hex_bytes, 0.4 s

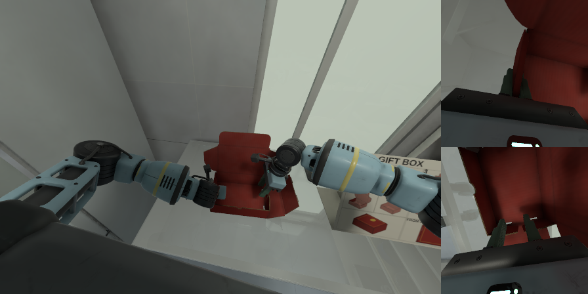R 163 500 336, -24 97 3, 10 0 99, 37. L -27 571 379, 8 80 59, 99 -1 -12, 9. Base. Head 14 40. Camera 595, 0 65 76, 100 0 0

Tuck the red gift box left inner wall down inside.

800800800800800800A9989183675C7FE7CE80DEEE800800800800800
